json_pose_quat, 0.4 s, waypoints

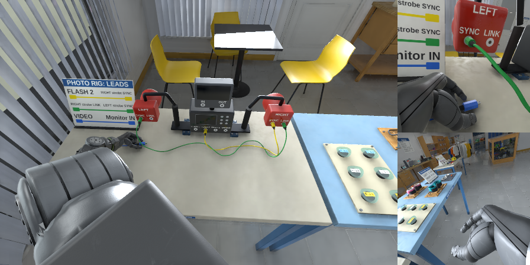R 360 -362 181, 57 53 -63, 56 -81 -17, 16, tips 12 20 105, 13 60 105, 5 37 62, -8 33 56, -18 33 49. L 286 616 11, 54 -48 -69, -67 -75 0, 17, tips 13 -19 104, 13 -60 105, 6 -37 63, -8 -34 56, -18 -33 50. Base. Head 44 49. Camera 106 55 687, 47 46 -75, 69 -72 0
{"right": {"position": [0.360, -0.362, 0.181], "rotation": [0.202, -0.872, -0.236, -0.380], "gripper": 0.016, "thumb": [0.012, 0.020, 0.105], "index": [0.013, 0.060, 0.105], "middle": [0.005, 0.037, 0.062], "ring": [-0.008, 0.033, 0.056], "little": [-0.018, 0.033, 0.049]}, "left": {"position": [0.286, 0.616, 0.011], "rotation": [0.140, 0.859, -0.328, 0.367], "gripper": 0.017, "thumb": [0.013, -0.019, 0.104], "index": [0.013, -0.060, 0.105], "middle": [0.006, -0.037, 0.063], "ring": [-0.008, -0.034, 0.056], "little": [-0.018, -0.033, 0.050]}, "base": [0.000, 0.000, 0.000], "head": [0.767, 0.854]}

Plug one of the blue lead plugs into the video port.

{"right": {"rotation": [0.202, -0.871, -0.235, -0.380], "gripper": 0.015, "index": [0.012, 0.059, 0.105], "ring": [-0.009, 0.034, 0.056]}, "left": {"position": [0.285, 0.616, 0.011], "rotation": [0.138, 0.861, -0.326, 0.365], "gripper": 0.011, "thumb": [0.012, -0.023, 0.104], "index": [0.013, -0.056, 0.105], "middle": [0.005, -0.037, 0.063]}, "base": [0.000, 0.000, -0.001]}
